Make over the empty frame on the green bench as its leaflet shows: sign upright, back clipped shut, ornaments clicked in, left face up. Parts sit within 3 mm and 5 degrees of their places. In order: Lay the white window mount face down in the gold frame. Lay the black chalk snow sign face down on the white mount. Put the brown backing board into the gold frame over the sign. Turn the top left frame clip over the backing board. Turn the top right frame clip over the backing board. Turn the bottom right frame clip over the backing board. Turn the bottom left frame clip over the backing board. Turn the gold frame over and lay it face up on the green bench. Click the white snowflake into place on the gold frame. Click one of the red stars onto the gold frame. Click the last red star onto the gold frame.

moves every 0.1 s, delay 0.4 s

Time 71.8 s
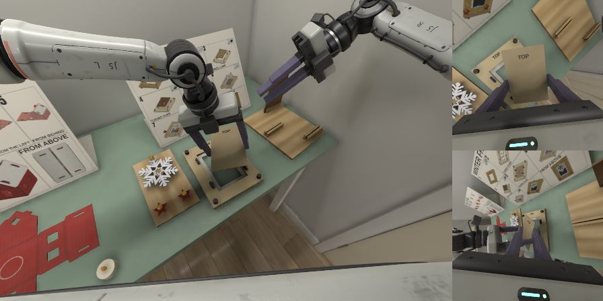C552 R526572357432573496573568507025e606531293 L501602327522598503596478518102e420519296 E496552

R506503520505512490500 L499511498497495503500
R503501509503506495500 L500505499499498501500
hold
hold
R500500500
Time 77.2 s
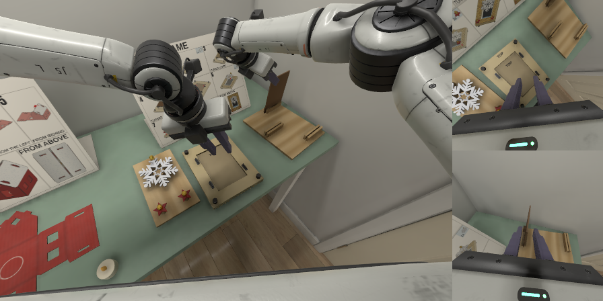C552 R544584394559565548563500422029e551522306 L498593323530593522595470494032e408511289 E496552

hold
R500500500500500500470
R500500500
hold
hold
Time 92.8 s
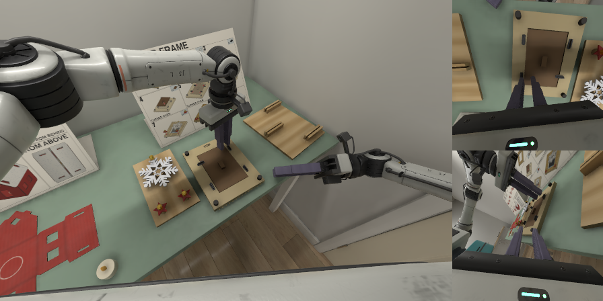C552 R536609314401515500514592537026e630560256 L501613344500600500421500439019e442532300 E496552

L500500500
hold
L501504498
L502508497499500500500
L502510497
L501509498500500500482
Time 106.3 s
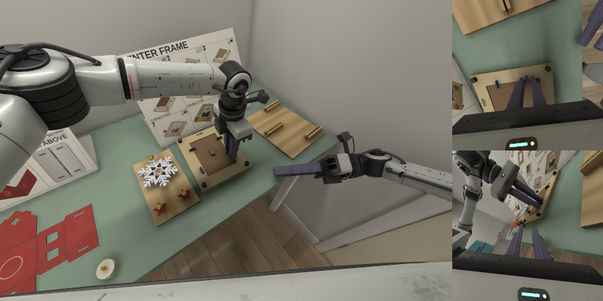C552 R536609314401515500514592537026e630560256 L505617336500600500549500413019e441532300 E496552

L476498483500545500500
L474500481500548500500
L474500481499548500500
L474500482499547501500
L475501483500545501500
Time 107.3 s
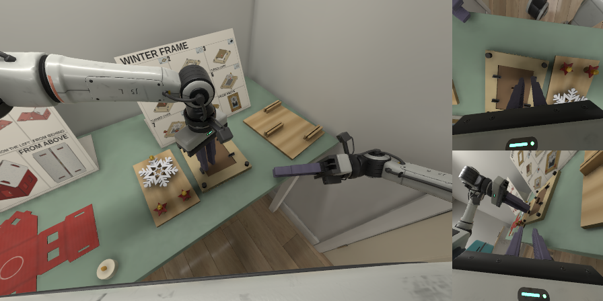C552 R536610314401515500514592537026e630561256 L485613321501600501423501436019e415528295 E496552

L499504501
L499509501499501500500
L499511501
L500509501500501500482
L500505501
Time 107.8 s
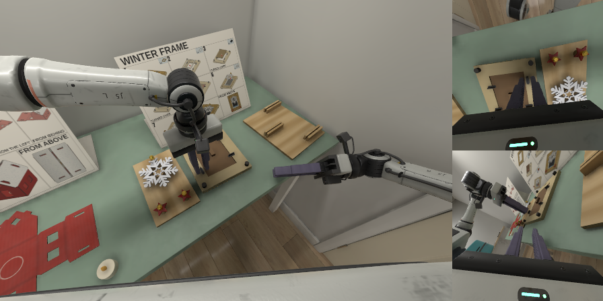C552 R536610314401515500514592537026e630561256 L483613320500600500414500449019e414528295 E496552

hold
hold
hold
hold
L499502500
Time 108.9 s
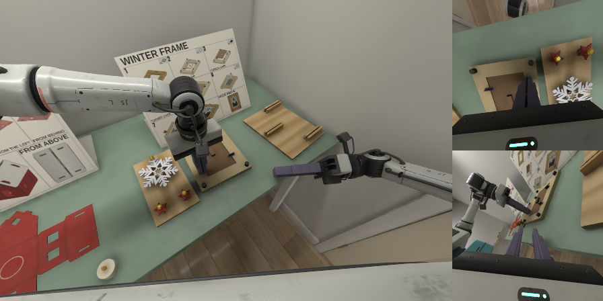C552 R536610314401515500514592537026e630561256 L482617321500600500413500450002e414531295 E496552

L502511503500447500500
L501511504500446500500
L500511504500446500500
L500511504500447500500
L499511503500456500500e502502501
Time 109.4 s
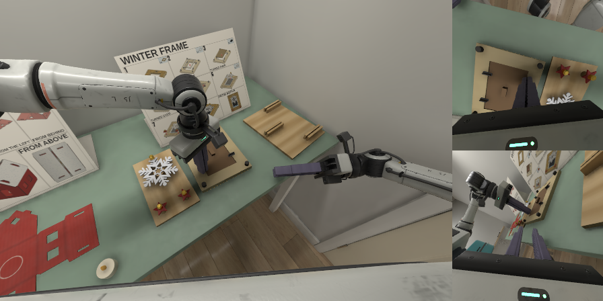C552 R536609314401515500514592537026e630560256 L483617322500600500457500410002e416530296 E496552

L500510502500469500500e500500500
L500507501500483499500
L500503500500493499516
L500502499
hold
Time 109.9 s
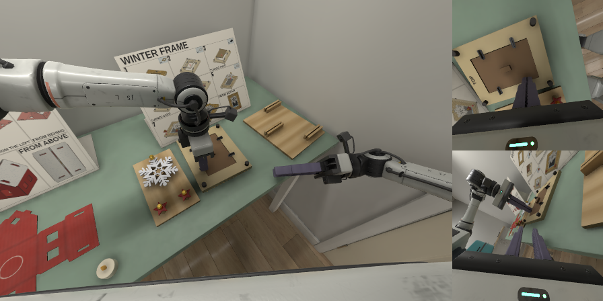C552 R536609315401515500514592537026e630561256 L483617324500600500538500408002e417530296 E496552

hold
hold
L501500501500500500500
hold
L500496500500504500500
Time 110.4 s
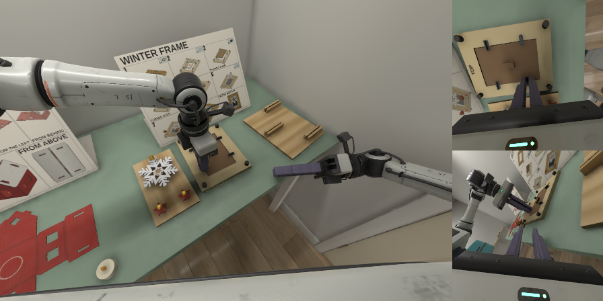C552 R536609314401515500514592537026e630560256 L483617323500600500551500414018e416529296 E496552

L500493501500510500512
L502491505500521500500
L504492510500531500500
L505495514500540500500
L506499515500547500500
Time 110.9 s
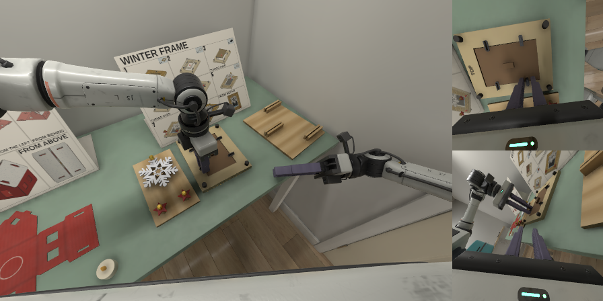C552 R536609314401515500514592537026e630560256 L483616324500600500548500412018e416529296 E496552

L507500517500549500500
L507500517501549500500
L506500517501548500500
L506501516501546500500
L505501513500536500500
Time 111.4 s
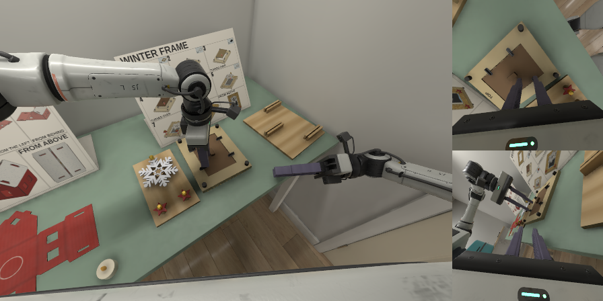C552 R536609314401515500514592537026e630560256 L486613329501600500489500401030e419530297 E496552

L503500509500525501500
L501500504501513500500
L501500501501504500500
hold
hold
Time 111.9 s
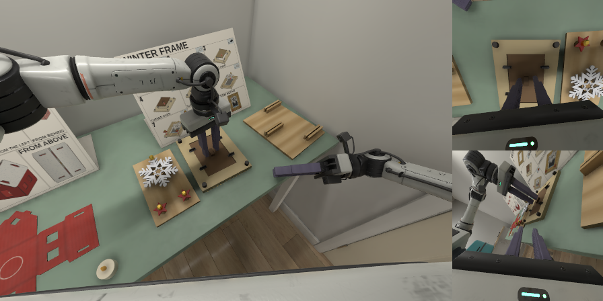C552 R536609314401515500514592537026e630560256 L489614338500600499417500445030e427533299 E496552

L499504500500499500500
L498508500
L498510500500499500500
L499510501e501502500
Le501499500
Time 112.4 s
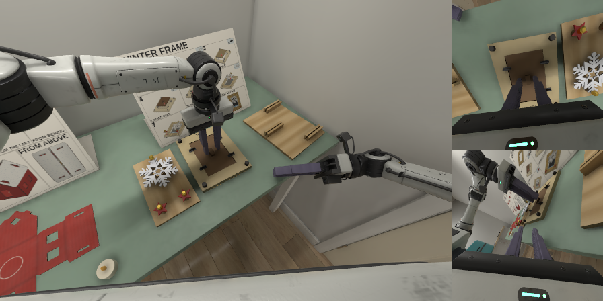C552 R536609314401515500514592537026e630561256 L489614339500600500413500451030e427533299 E496552

L500501500
hold
hold
L500500500500500500470
hold
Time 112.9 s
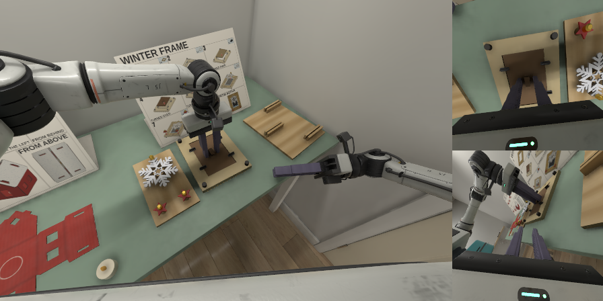C552 R536609314401515500514592537026e630560256 L489618339500600500413500450030e427534299 E496552

hold
hold
hold
hold
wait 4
L500497500
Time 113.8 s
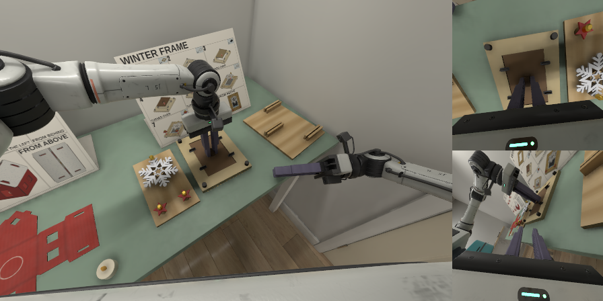C552 R536609314401515500514592537026e630561256 L489618339500600500413500450013e427534299 E496552

L500492500
L501486500499499500500
L503479499499498499500
L507472496497495498500
L511470494495491497500
R500500500500500501500 L517471492492487495500
R500499500501501502525 L520474490489483494500
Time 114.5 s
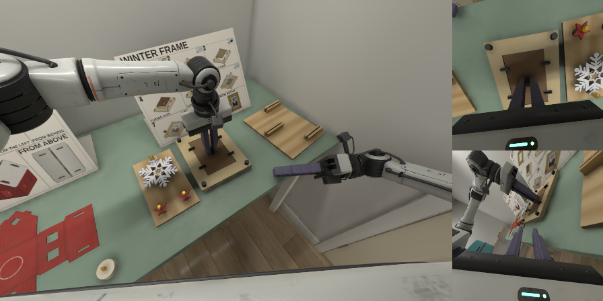C552 R536609314401515500514592537026e630561256 L489615339500600499414500449013e427533299 E496552

R499497501502504505500 L521478490487480493500
R498494502505508509500 L521483490485478493500
R497487502508513516500 L519486491484477493500
R495478501511518522500 L517488492484477494500
R493468497512521526500 L515489493484477494500
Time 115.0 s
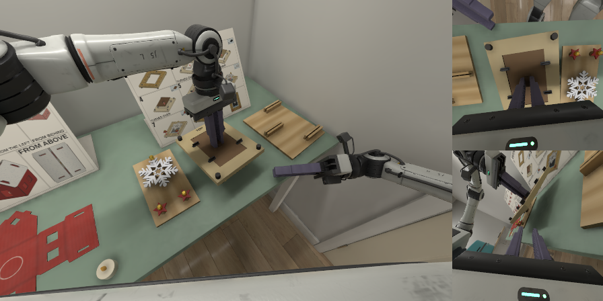C552 R536609314401514500513592537026e630561255 L496601335509599487426498433013e430529299 E496552

R492459493513522526500 L514490494483478494500
R490456492511520523500e494519482 L512491496482478494500
R490460492509516519500 L512491496482478494500
R492470495507511513500 L511492497482478495500
R494481497504506507500 L511492497481479495500
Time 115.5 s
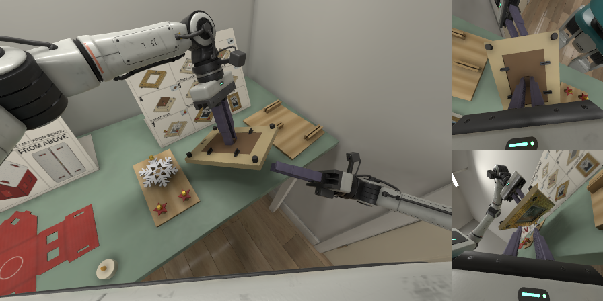C552 R534600314406480526495586551043e630568246 L506593330530589467460481411013e432533299 E496552

R496491499 L511493498481480495500
R498498500500500501500 L510494498481481495500
L508493499483484495500
L506494499486487496500
L505496499490490498500
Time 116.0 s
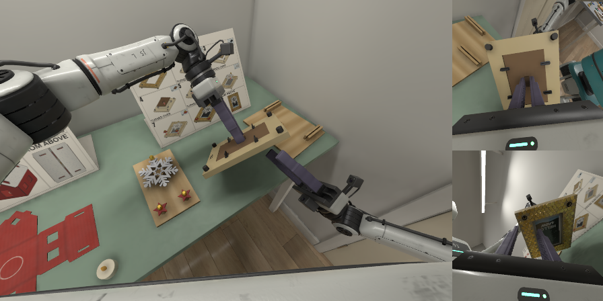C552 R529581311426448543486574565051e626576239 L513589328557569456498448415013e427542299 E496552

R500500499 L503497499494494498500
L501498499
L500498500499499499500
hold
hold
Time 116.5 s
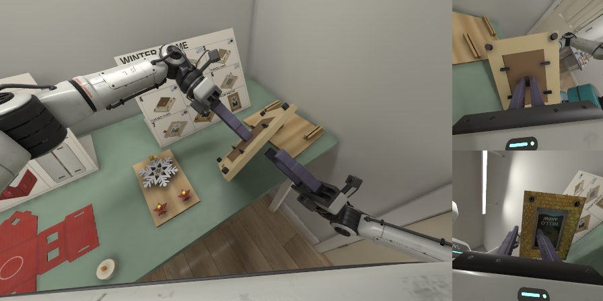C552 R529581311426448543486574565051e626576239 L517587328572554457514428432013e423546297 E496552

R497498501 L500499500
R494496503501500500500
R490493505
R488491507
R488491506
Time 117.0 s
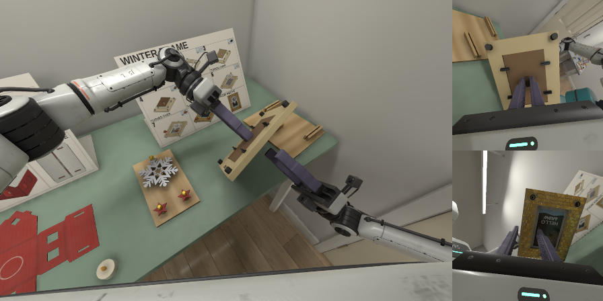C552 R529581311426448543486574565051e626576239 L517587328574552457515426435013e422547297 E496552

R490493505
R494495504
R496497502
R498499501
hold
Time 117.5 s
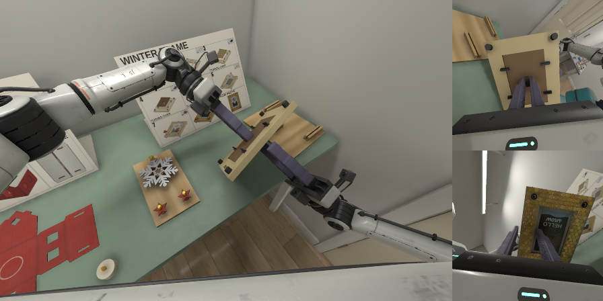C552 R524577314426448543486574566051e624579241 L517587328574552457515426434013e422547297 E496552

hold
R500500500500499501479
hold
R500499499500500500500
hold
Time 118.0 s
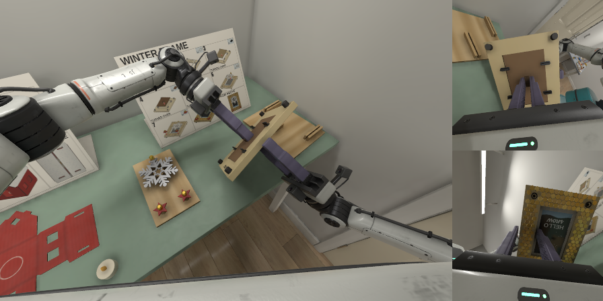C552 R522576315426448543486574566051e623580242 L517587328574552457515426434013e422547297 E496552

hold
hold
hold
R500500500
hold
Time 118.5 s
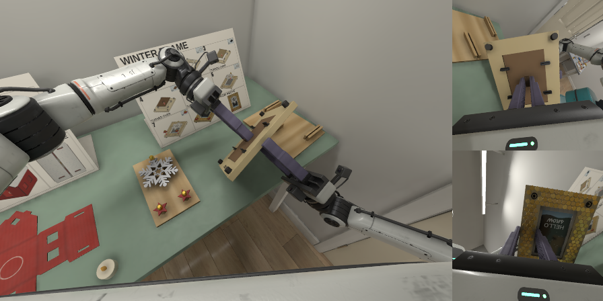C552 R522576315426447542485574566041e623580242 L517587328574553457515426434013e422547297 E496552

hold
L500499500500500500511
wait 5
R500498499502500501500 L497500500
R501498499503499500500 L492498502
R501499498505498499500 L481497502501502500540e491494498
R501499497509496499500 L468499500503504501540
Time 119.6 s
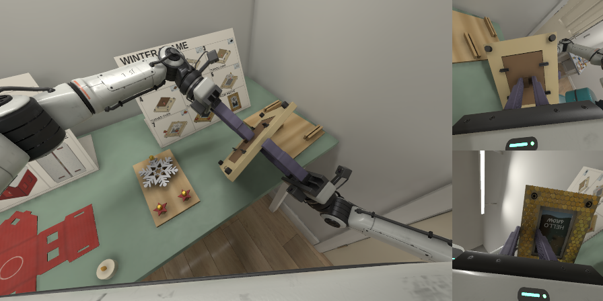C552 R522576315426448543486575565041e624580242 L517586328574552457515426434024e422547297 E496552

R500499496513493498500 L455505496506507502535
R500499495517491496500 L446512490509512503500
R500500495521489495500 L442515488512517504500
R500500495524488494500 L442516488516521505500
R499500494525487494500e488499531 L446517491520526506500
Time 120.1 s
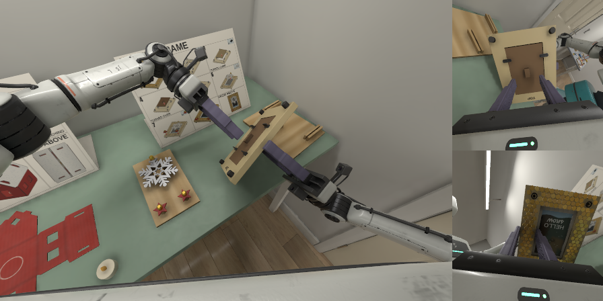C552 R522577314423446534484569571041e623580244 L506586328571555456513428431074e418545296 E496552

R500501494524487494500e487497531 L452515494522529507500
R501502494524487495500e486496530 L460512497523530508500
R501502494525487495500 L466511500523531508500
R501502494525487495500 L471509502522530508500e490485495
R502503495525487494500 L476506503521527507500e488485493
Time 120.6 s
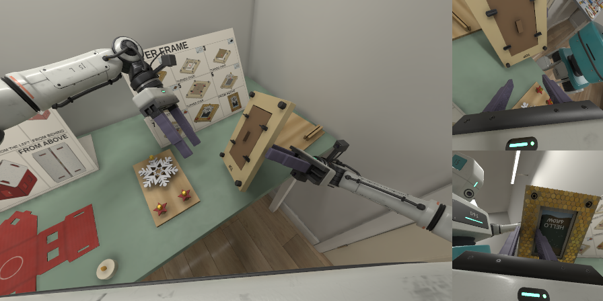C552 R522578311413452488469535589041e617579261 L474595323545576453483456412080e404541290 E496552

R503504495525487494500 L482505502517522505500e489490493
R503504495525487495500 L488503502512515503500
R504505496524487495500 L493502502506508502500
R504504497524487495500 L498500501502503501500
R504506498524487495500
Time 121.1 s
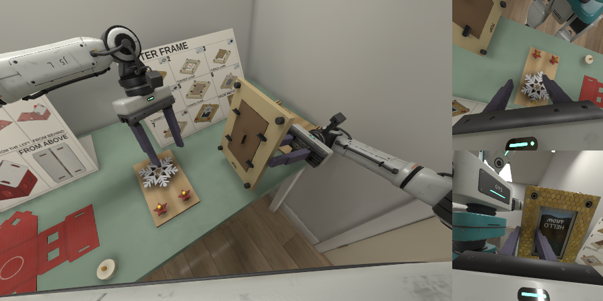C552 R523580308417479449448499585041e609574277 L459600324514595473442486420080e398534287 E496552

R504506499524487495500
R503507501524487495500 L500500500500500500500
R503507502524487495500
R503507503524487495500
R502507505524486495500e496476511
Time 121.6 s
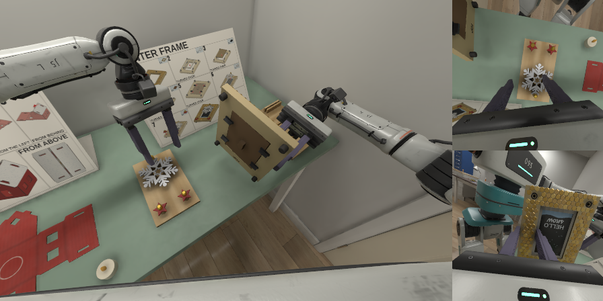C552 R526583306431513429428475565041e604568286 L457600324511597478436490424080e397533286 E496552

R501508507524486495500e497473511
R499509509523487495500e495479509
R497510511523487495500e494484507
R495511514524487495500e494478508
R493512517524487495500e492480508
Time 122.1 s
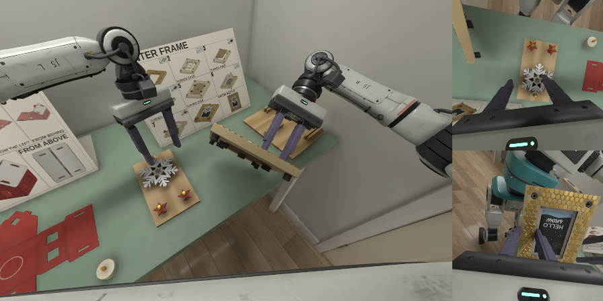C552 R527588308455555429411463528041e600557293 L457600324510597478436490424080e397533286 E496552

R490513520523487495500e488486508
R485516524523486495500
R481518528523486495500
R478519530522488496500
R478522529520489497500
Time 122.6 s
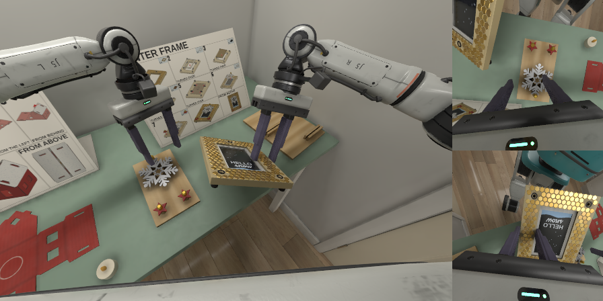C552 R524596317483589457405474484041e594544299 L457600324510597478436490424080e397533286 E496552

R481523525516491497500
R485523519511493498500
R490521512507496499500
R495517505503498501500
R498511501
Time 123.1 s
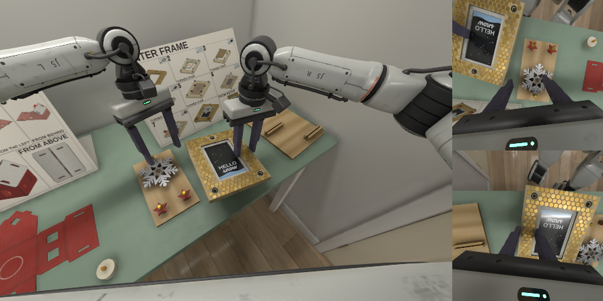C552 R514607331498600491410495458041e584542304 L457600324510597478436490424080e397533286 E496552

R500505500
R500502500
hold
R500501500500500500512
L500500500
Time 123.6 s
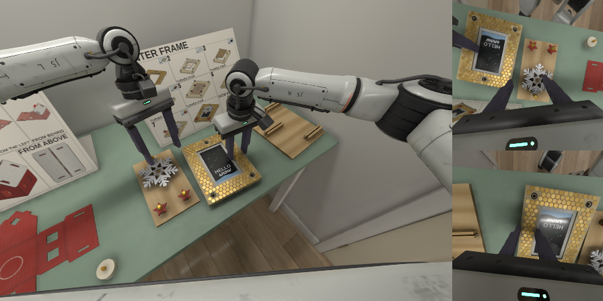C552 R511616336500600500412500452041e579546305 L457600324510597478436490424080e397533286 E496552

hold
hold
hold
hold
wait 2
R500496500
